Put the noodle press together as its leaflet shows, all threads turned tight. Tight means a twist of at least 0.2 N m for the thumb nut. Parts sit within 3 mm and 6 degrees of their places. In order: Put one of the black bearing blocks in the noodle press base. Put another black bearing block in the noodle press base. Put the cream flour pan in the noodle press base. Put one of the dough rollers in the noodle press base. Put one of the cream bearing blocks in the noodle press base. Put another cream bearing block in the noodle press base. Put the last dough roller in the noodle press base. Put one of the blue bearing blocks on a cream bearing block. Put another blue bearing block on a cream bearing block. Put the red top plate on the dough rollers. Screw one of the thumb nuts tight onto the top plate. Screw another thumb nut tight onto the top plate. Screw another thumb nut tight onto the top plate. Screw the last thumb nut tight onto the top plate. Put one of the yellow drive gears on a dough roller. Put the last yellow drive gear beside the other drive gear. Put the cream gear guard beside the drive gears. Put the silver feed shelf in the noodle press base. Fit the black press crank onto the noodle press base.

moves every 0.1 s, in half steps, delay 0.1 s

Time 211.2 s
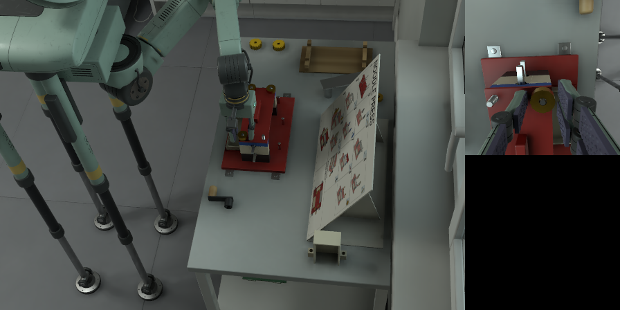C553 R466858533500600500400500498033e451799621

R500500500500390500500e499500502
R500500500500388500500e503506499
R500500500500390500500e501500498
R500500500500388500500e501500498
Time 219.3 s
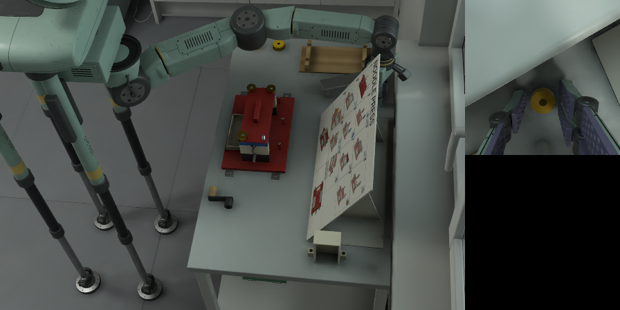C553 R564884581500600500437500422036e474822594

hold
hold
hold
hold
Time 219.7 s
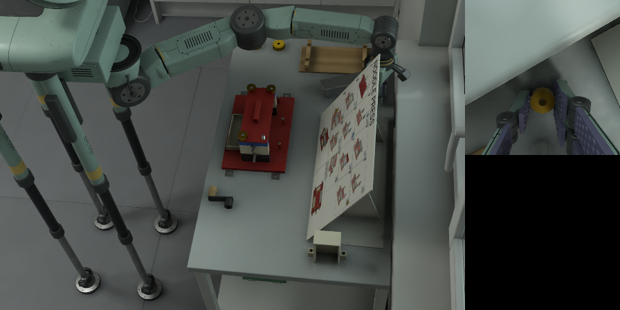C553 R563885581500600500437500422025e474822594

hold
hold
hold
R500498500
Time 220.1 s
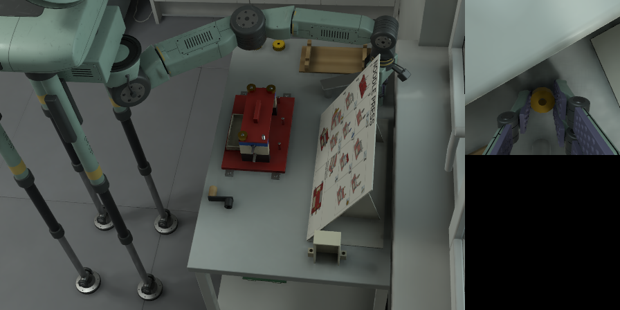C553 R563885581500600500437500422024e474822594

R500484500
R500470500
R500464500
R500468500
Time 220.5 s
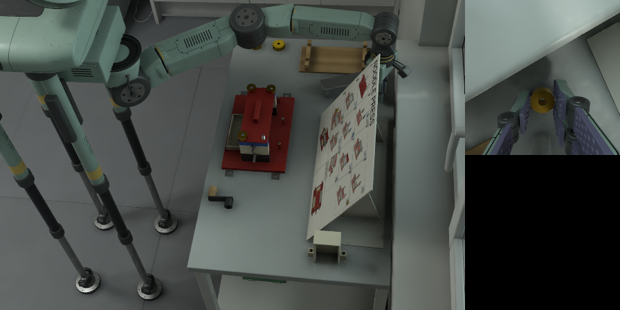C553 R563879581500600500437500422024e474819593

R500480500
hold
hold
R486480501500494500500
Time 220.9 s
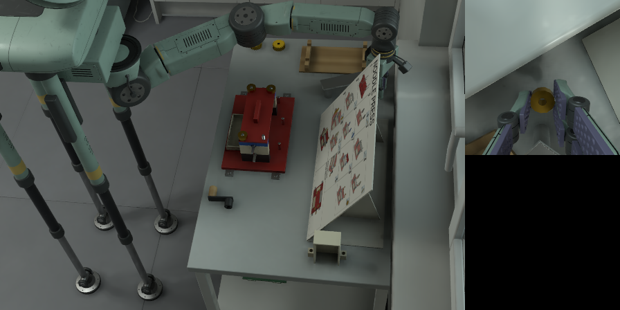C553 R563877581500600500437500422024e474818593

R470460502500486500500
R453450502500478500500
R438456501499472502500
R419466499499464502500
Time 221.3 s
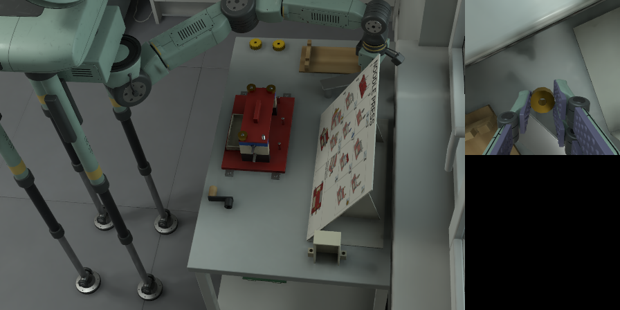C553 R556869581501600500447501415024e469812601

R400472496499456502500
R388476492499450502500
R389478487498448504500e432472566
R391478479498446504500e441494559
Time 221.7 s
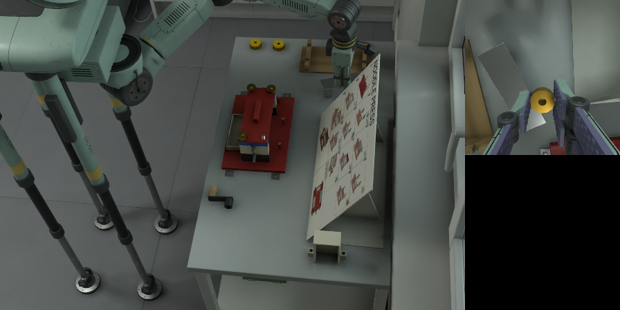C553 R531863579501600501484501401024e451801622

R397478471498446504500e450498546
R399478459499444502500e459498534
R403474447499444502500e469496524
R412476436498444504500e482488508
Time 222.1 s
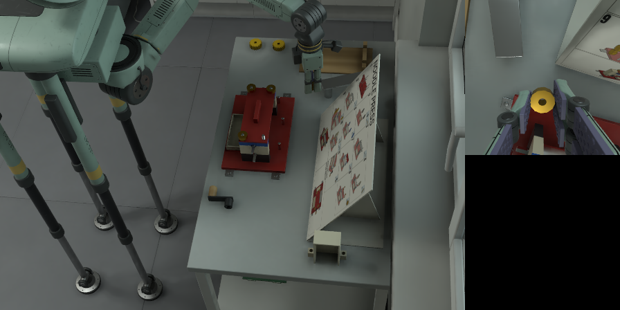C553 R510857571501600501524500403024e441800630

R418476425498444504500e496494500
R426476419499444502500e510494490
R433476414499446502500e527500480
R439478407499448502500e535494469
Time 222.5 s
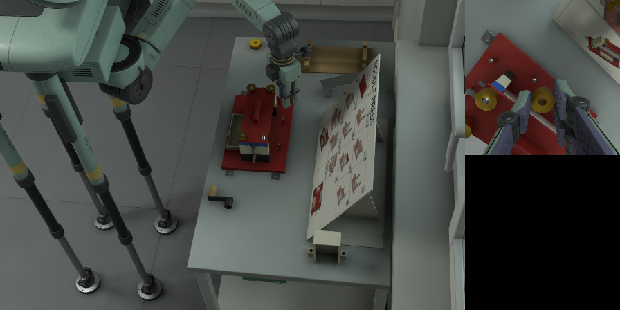C553 R495853557501600501558500418024e441798630

R444482406499450502500e544500460
R449484406499452502500e545494454
R458492418499460502500e547504455
R471506441499472502500e539514466
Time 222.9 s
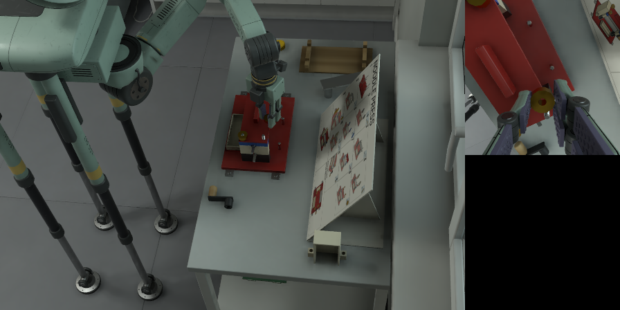C553 R482849535500600501585500447024e452797619

R484518466497484501500
R494516485498492499500
hold
R500500500500500500500
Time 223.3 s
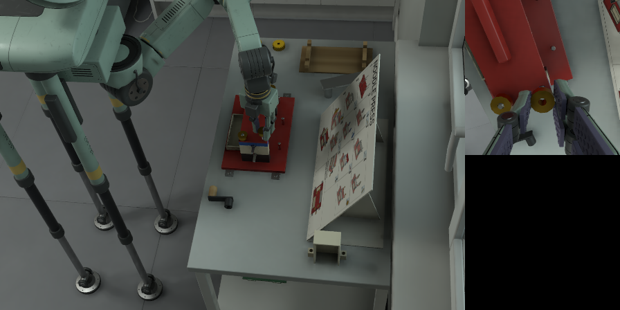C553 R480852530500600500589500454024e455798616

hold
R500500500500498500500
R500504500500486500500
R499508502500472500500
R499510502500464500500
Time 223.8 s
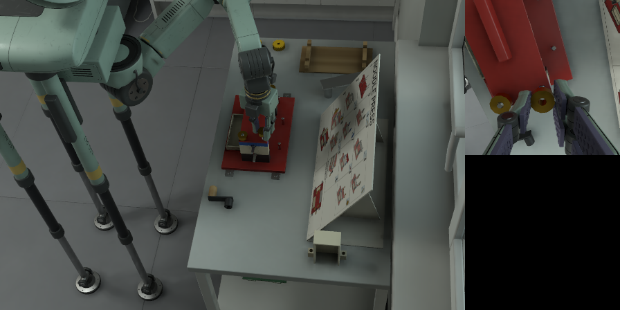C553 R480852530500600500592500460024e454797617

R500510500500464500500
R501510498500464500500
R500510500500466500500
R500508500500480500500
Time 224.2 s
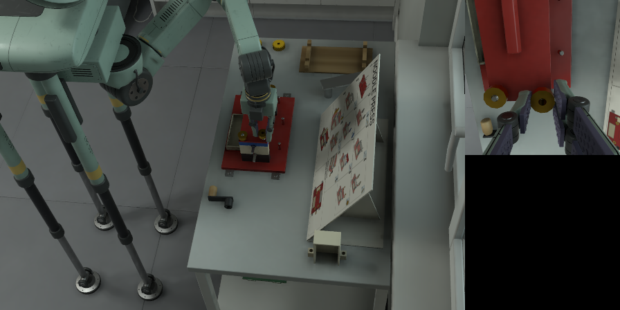C553 R480855530500600500599500487024e453794616

R500508500500492500500
R500506500
R500504500500508500500
R500502500500550500500e513530505
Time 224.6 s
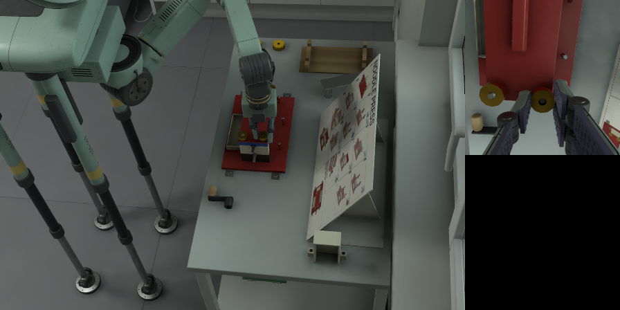C553 R480856530500600500600500493024e452794616

R500502500500594500500
R500502500500614500500
R500502500499620502500
R500502500499618502500
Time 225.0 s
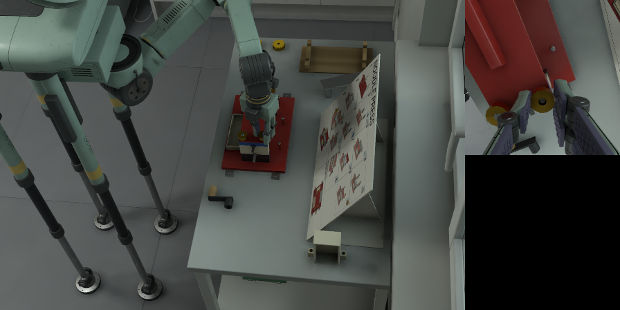C553 R480856530500600500580500440024e456802617

R500502500500616500500
R500502500500618500500e507520499
R500502500500616500500
R500502500500620500500e500502500
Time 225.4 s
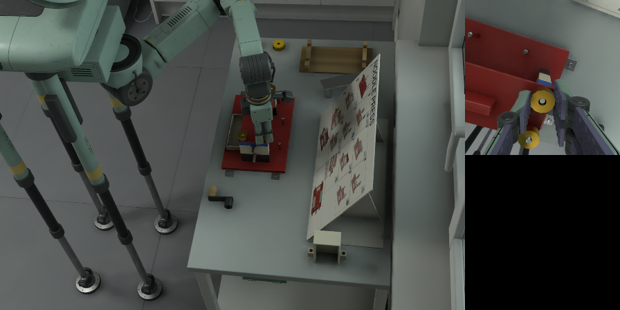C553 R480856530500600500492500400024e459810617

R500502500499618502500e500500500
R500502500500618500500e497494501
R500502500500620500500e500502500
R500502500500618500500e500502500
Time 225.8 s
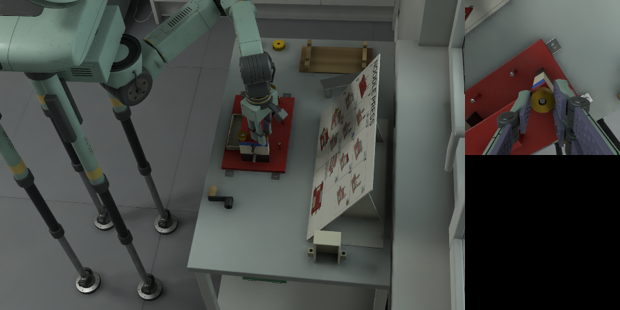C553 R480856530500600500418500443024e459810617

R500502500500618500500e500500500
R500502500500618500500e500500500
R500502500500616500500e500500500
R500502500500616500500e504508497
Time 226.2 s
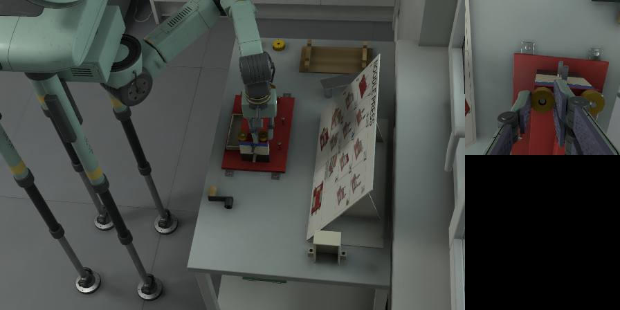C553 R480856530500600500404500527024e459810617

R500502500500620500500e499496497
R500502500500620500500e501502498
R500502500500618500500e498494499
R500502500500618500500
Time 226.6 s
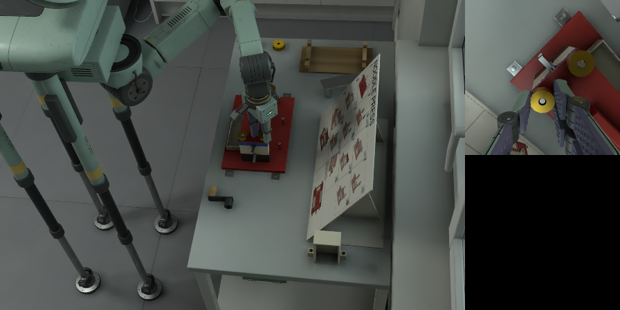C553 R480857530500600500461500592024e459810617

R500500500500618500500e500500500
R500500500500616500500e501500498
R500500500500616500500e500498500
R500500500500618500500e501500498
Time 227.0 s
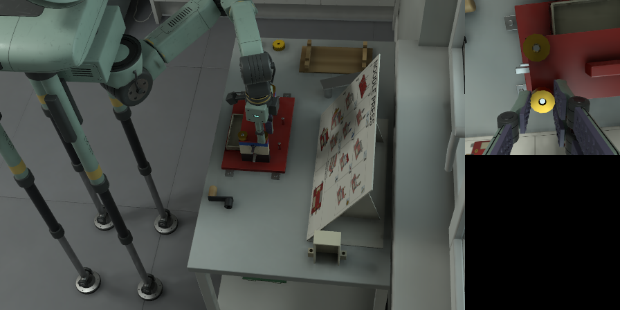C553 R480857530500600500536500593024e459810617

R500500500500608500500
R500500500500568500500
R500500500500526500500
hold
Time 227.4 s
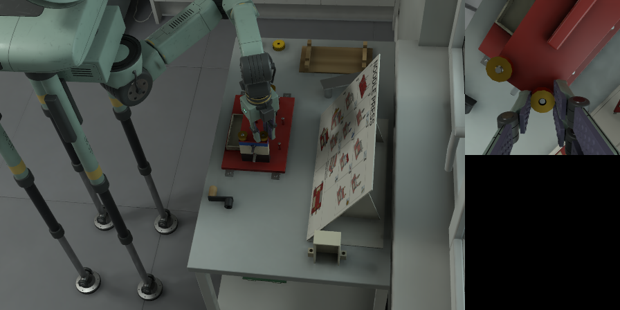C553 R480857530500600500590500545024e460813617

hold
R500500500500496500510
R500500500500486500509
R500500500500446500500
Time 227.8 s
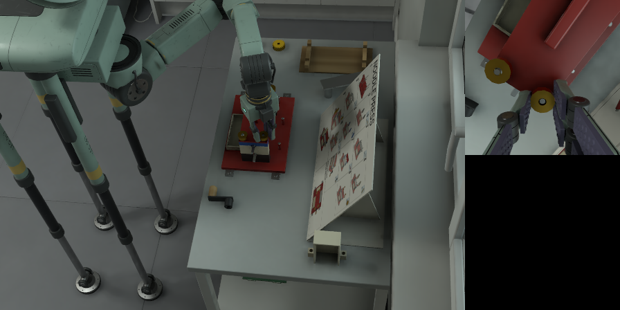C553 R480857530500600500589500546028e460813617

R500500500500406500500
R500500500500386500500e483454502
R500500500500384500500
R500500500500382500500
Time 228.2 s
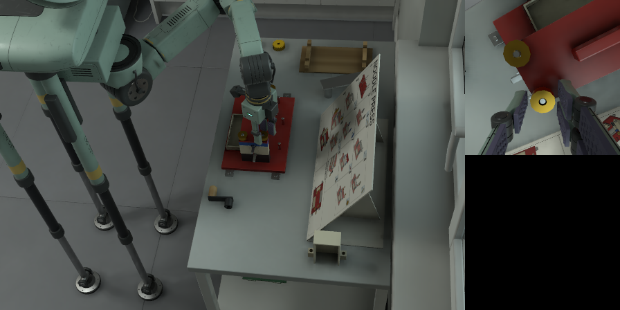C553 R480857530500600500549500587033e458807617

R500500500500386500500e488472500
R500500500500386500500e493486501
R500500500500382500500e497496501
R502500501500384500500e497496501
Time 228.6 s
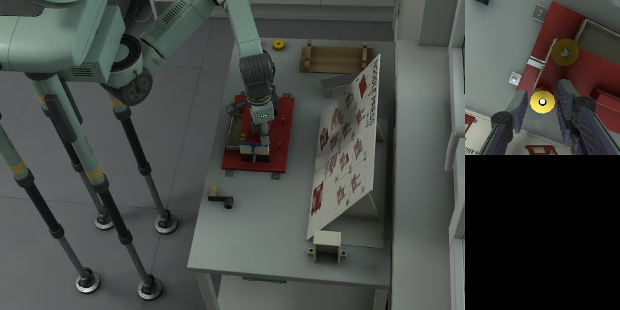C553 R480857530500600500464500593033e455800617

R502500501500386500500e504510502
R500500500500384500500e499500502
R500500500501384498500e501500498
R500500500501386498500e497494501
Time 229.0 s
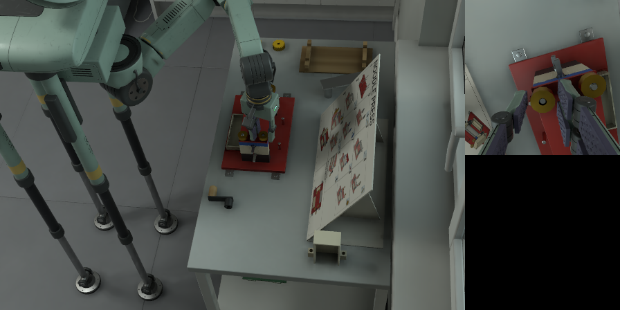C553 R480857530500600500402500522033e455800617

R500500500500384500500e500502500
R500500500500382500500e499498502
R500500500500382500500e502506501
R500500500500382500500e497496501
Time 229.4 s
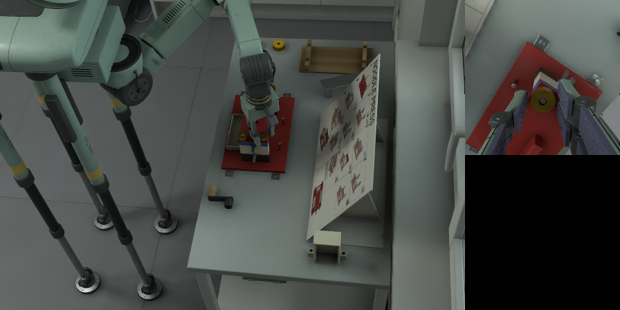C553 R480857530500600500414500449033e455800617

R500500500500386500500e500502500
R500498500500384500500e502504501
R500500500500386500500e502504501
R500500500501382498500e500498500
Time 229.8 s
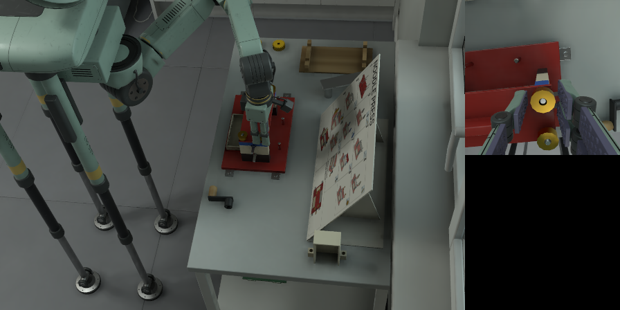C553 R480857530500600500495500400033e455800617

R498500499500382500500e498496499
R498500499500386500500e498496499
R500500500500384500500e500500500
R500500500500382500500
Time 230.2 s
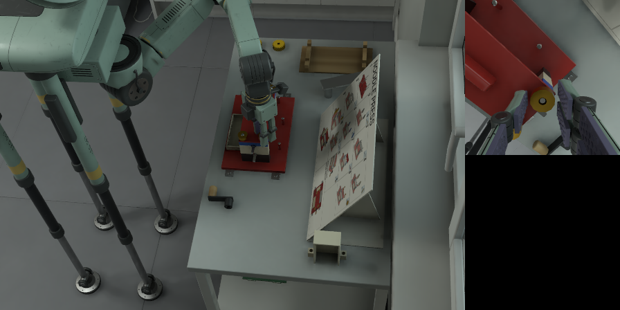C553 R480857530500600500574500433033e455799617

R500500500500392500482
R500500500500428500500
R500500500500476500500
R500500500500542500500e511526504
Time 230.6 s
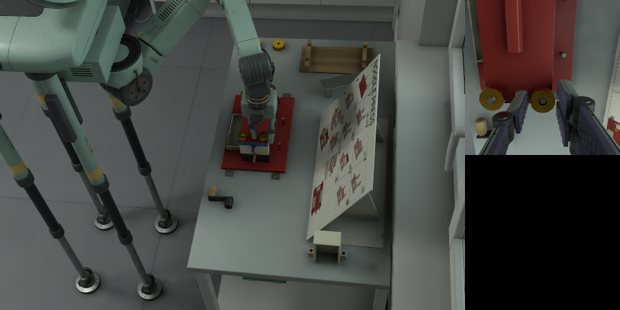C553 R480857530500600500600500491026e452793616

R500500500500592500500
R500500500500616500500
R500500500500618500500
R500500500500616500500e521552500
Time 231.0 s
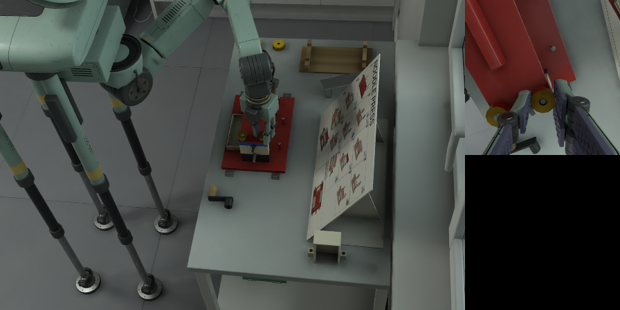C553 R480857530500600500579500439024e455800617

R500500500499620502500
R500500500499620502500e511532501
R500500500500616500500e503506499
R500500500500618500500e504508497
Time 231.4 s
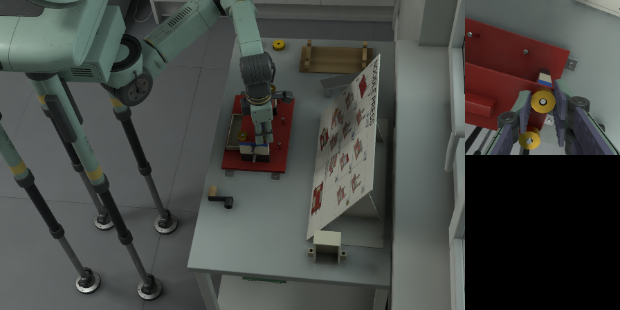C553 R480857530500600500504500400024e459810617

R500500500500616500500e500500500
R500500500500620500500e500500500
R500500500500616500500e497494501
R500500500500618500500
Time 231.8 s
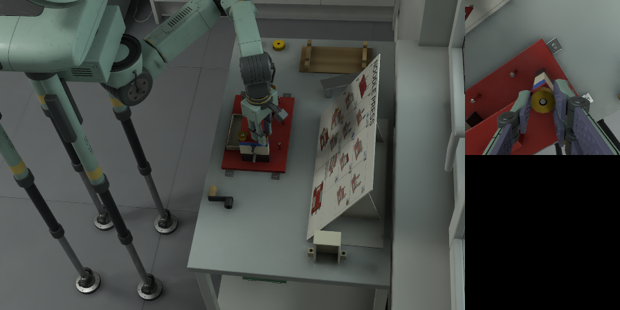C553 R480857530500600500418500443024e459810617

R500500500500618500500e499500502
R500500500500618500500e500500500
R500500500500618500500e498494499
R500500500500620500500e501500498
